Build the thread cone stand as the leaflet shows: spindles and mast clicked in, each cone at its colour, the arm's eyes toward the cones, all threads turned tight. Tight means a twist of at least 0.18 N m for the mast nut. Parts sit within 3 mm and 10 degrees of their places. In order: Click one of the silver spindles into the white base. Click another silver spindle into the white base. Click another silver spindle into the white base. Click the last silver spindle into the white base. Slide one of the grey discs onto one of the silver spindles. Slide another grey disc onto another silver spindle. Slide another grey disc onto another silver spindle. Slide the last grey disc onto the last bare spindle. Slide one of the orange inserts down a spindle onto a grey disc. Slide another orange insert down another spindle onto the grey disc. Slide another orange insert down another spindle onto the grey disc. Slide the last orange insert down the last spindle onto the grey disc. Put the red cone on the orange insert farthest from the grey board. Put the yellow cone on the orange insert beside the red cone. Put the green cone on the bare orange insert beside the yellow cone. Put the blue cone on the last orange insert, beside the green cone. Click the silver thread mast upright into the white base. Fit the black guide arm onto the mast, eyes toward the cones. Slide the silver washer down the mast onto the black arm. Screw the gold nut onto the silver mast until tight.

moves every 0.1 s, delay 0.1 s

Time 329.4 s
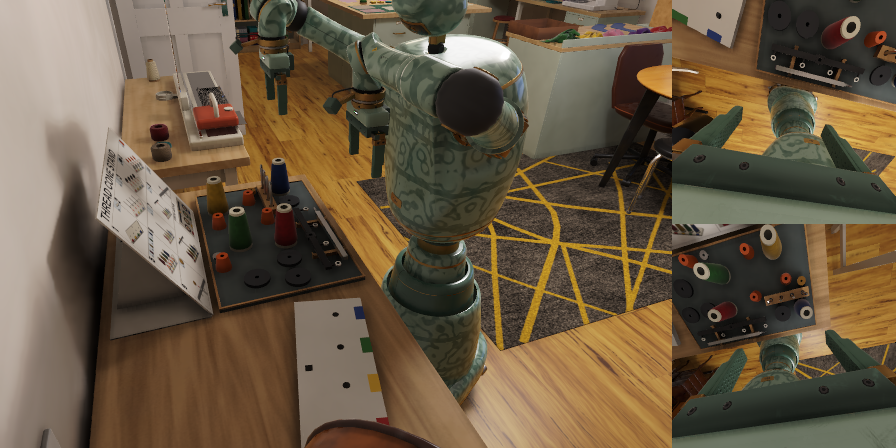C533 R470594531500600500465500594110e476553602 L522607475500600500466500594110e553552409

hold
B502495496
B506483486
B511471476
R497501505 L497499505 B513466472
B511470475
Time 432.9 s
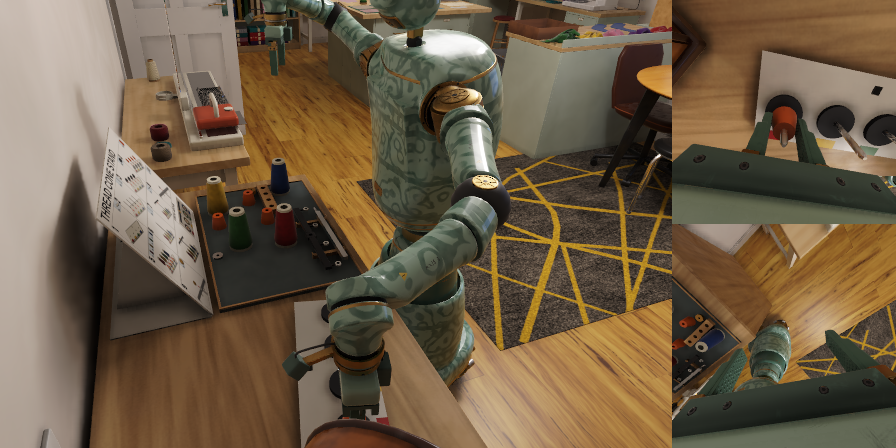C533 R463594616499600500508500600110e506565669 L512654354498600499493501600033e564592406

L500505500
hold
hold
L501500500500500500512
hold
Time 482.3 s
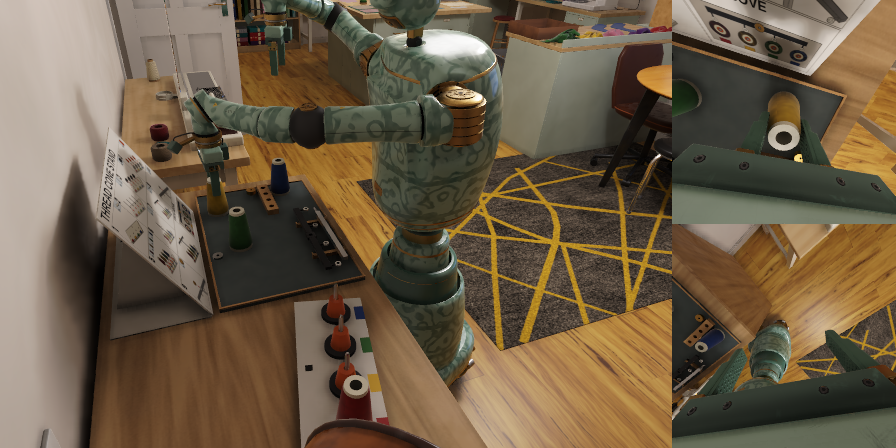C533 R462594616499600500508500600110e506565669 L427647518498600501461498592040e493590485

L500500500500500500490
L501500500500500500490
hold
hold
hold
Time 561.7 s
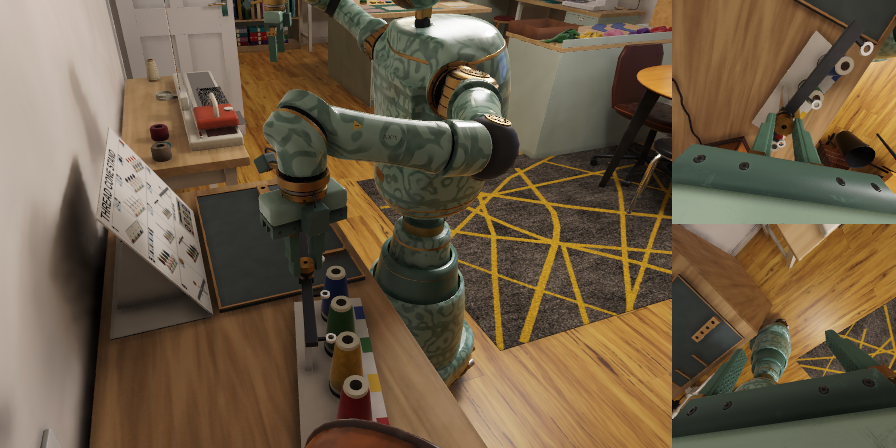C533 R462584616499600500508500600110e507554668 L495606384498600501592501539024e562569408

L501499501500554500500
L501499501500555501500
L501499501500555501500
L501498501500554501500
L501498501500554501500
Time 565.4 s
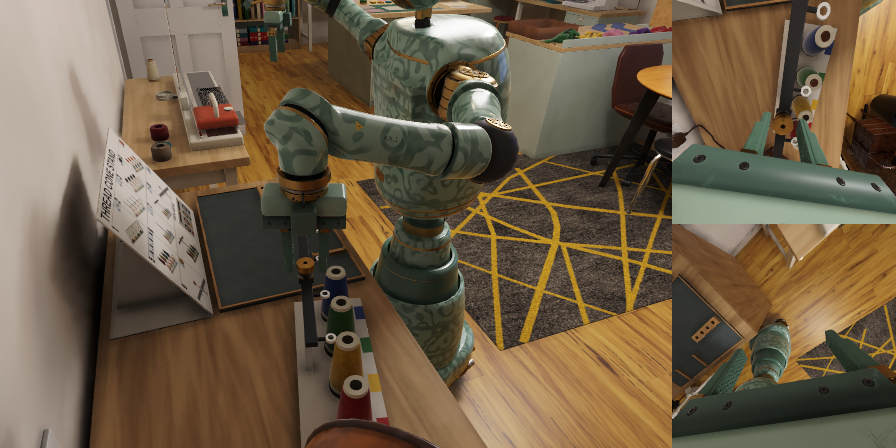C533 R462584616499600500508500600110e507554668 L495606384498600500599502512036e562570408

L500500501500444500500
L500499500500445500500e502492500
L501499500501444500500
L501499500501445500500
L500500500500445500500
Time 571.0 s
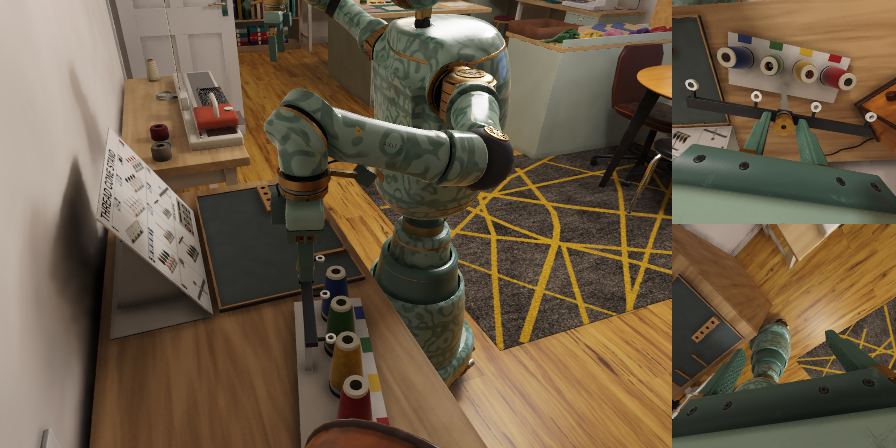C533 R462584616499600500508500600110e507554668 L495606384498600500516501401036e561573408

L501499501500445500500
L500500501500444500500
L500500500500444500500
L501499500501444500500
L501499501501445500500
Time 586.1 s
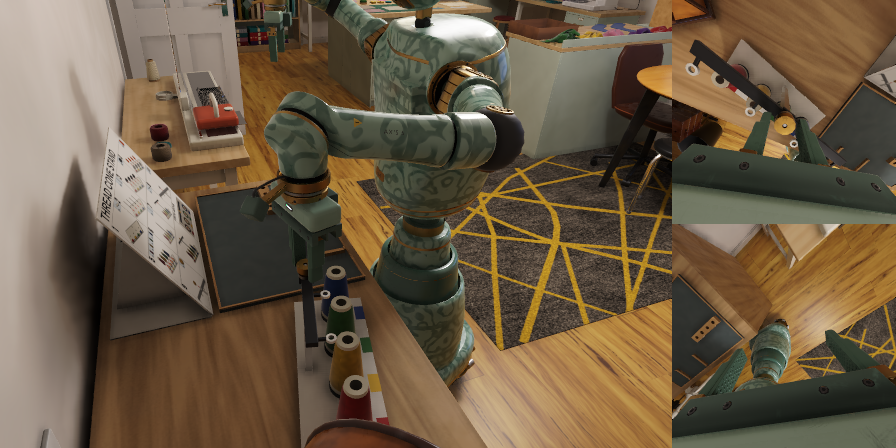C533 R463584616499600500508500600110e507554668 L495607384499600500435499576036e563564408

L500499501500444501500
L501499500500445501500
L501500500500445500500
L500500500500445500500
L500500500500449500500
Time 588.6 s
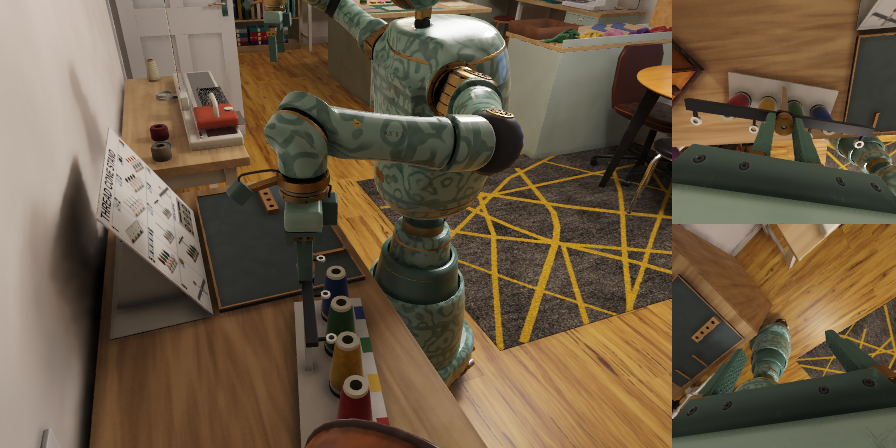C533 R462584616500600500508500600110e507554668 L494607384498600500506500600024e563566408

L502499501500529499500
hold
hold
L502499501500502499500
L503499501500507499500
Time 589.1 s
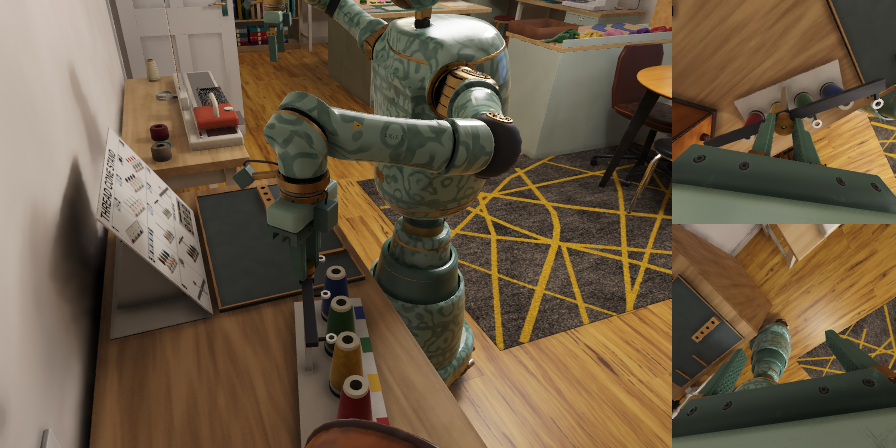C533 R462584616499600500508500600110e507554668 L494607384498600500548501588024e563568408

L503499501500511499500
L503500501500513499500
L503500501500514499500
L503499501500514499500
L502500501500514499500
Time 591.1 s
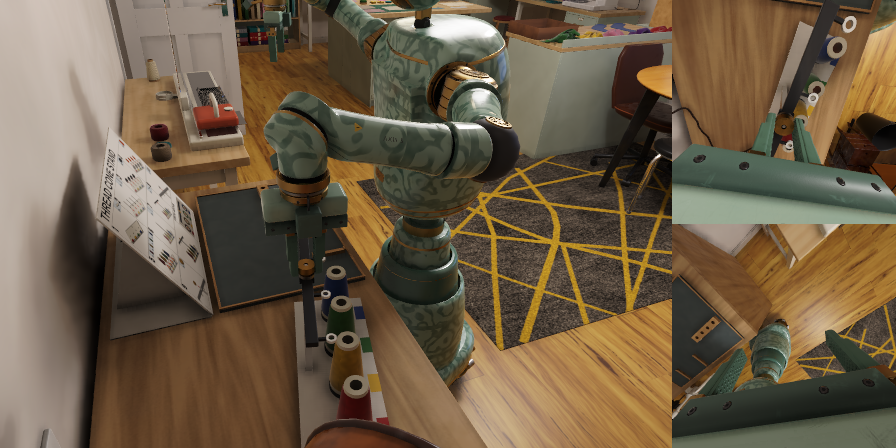C533 R462584616500600500508500600110e507554668 L495607384498600500598502521024e562569408

L503499501500505499500
L501499500500500500500
hold
hold
hold
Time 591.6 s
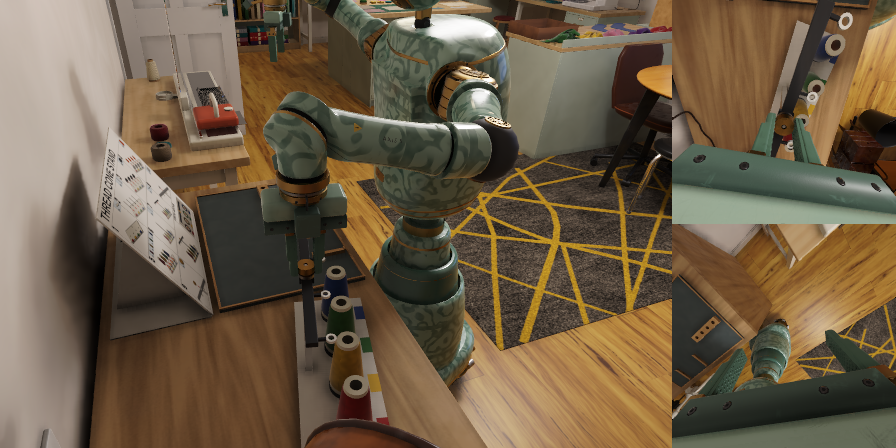C533 R462584616499600500508500600110e507554668 L495607384498600500598502518024e562569408

hold
L501499501500504500500
L501499501500507500500
L501499500500509500500
L501499501500508500500
L501499501500505500500
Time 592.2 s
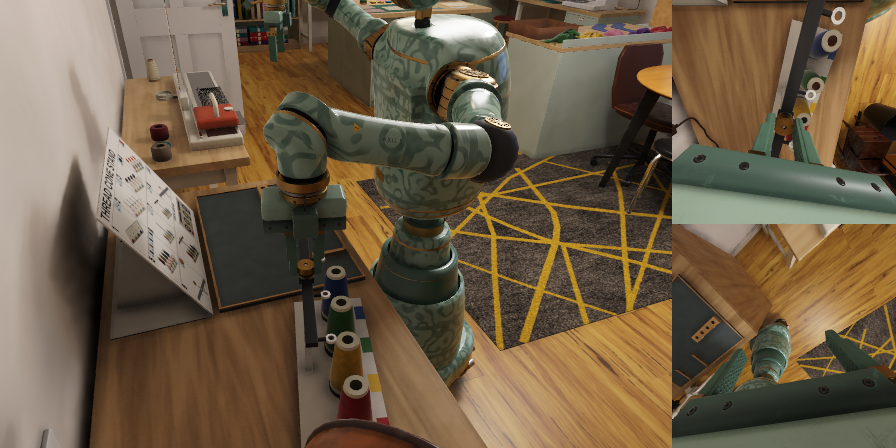C533 R462584616499600500508500600110e507554668 L494607384498600500599502511024e562569408

hold
hold
L501499500500501500511
hold
hold
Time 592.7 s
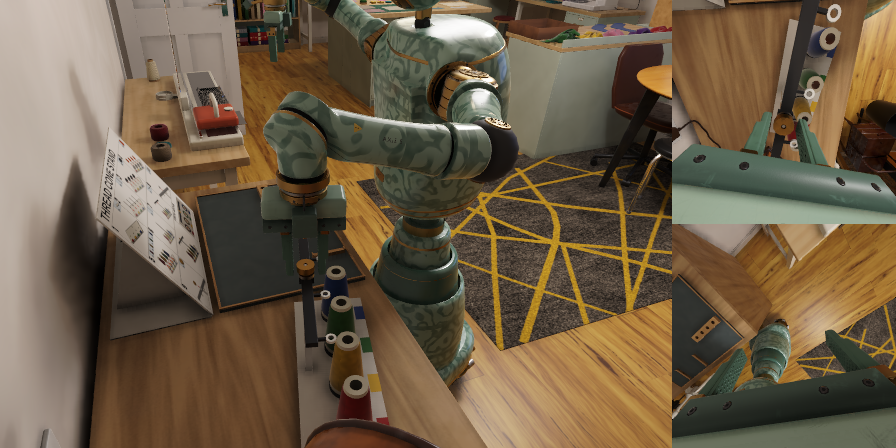C533 R462584616499600500508500600110e507554668 L495607384498600500600502507035e562570408

hold
L501495501
L501485501
L501474500
L500464500
L508463501
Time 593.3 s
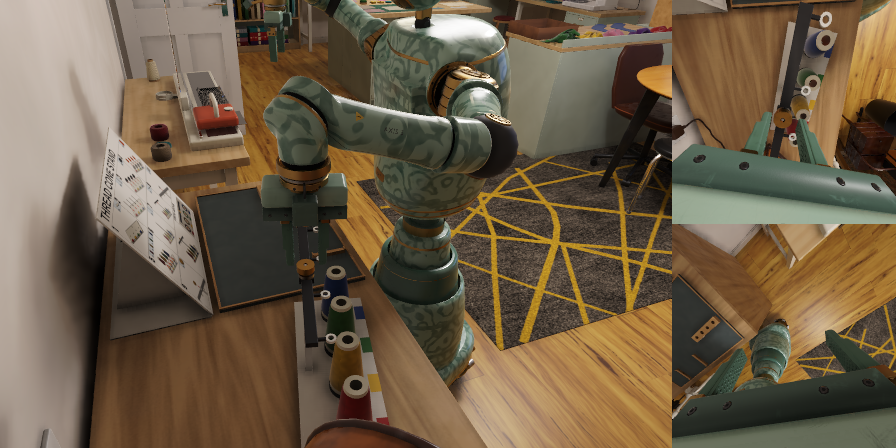C533 R463584616499600500508500600110e507554668 L495602384498600500600502507035e561567408

L521469503
L530479503e527491499
L533490503e530496498
L529498503e529501499
L522501503
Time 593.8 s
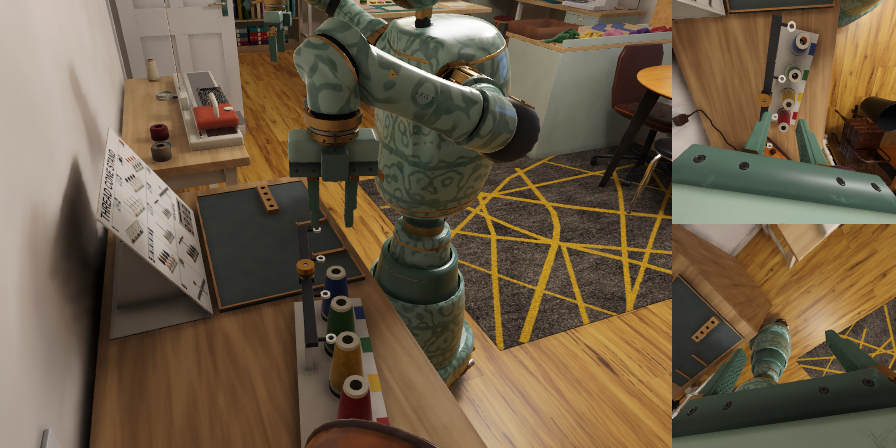C533 R463584616499600500508500600110e507554668 L506586385498600500600502506035e569562408

L513501502
L506501501
hold
hold
hold
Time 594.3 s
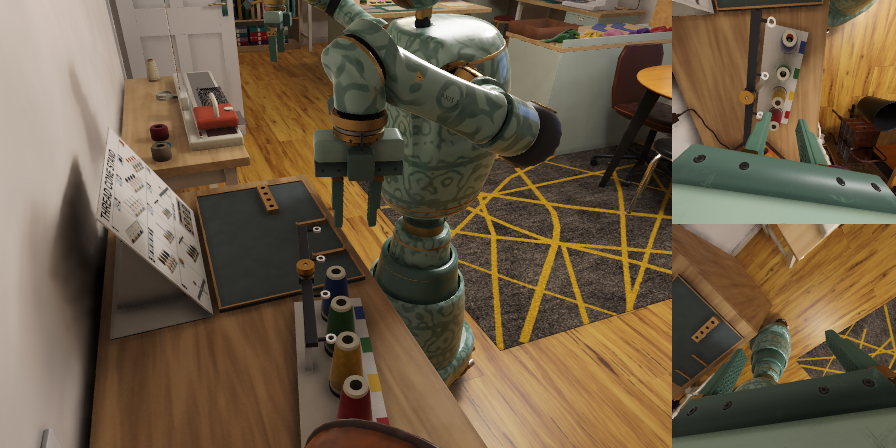C533 R462584616499600500508500600110e507554668 L512587386498600500600502507035e575563407

hold
hold
hold
hold
hold
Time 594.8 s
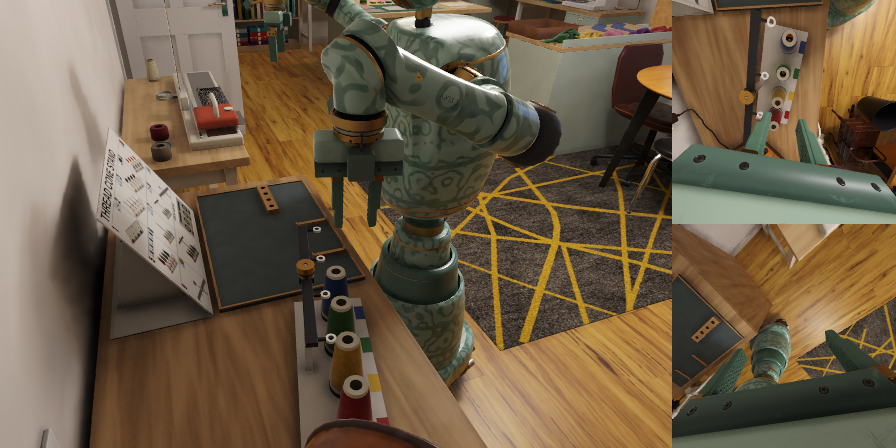C533 R462584616499600500508500600110e507554668 L512587386498600500600502507035e575563407

hold
hold
hold
hold
hold
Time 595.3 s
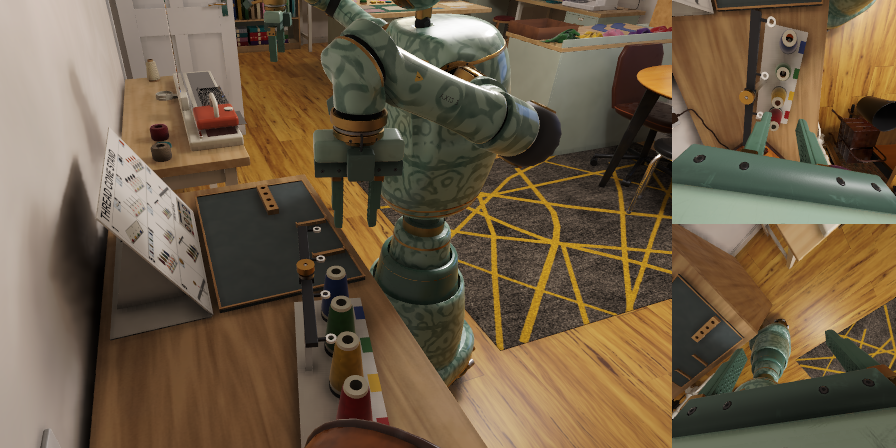C533 R462584616499600500508500600110e507554668 L512587386498600500600502507035e575563407

done
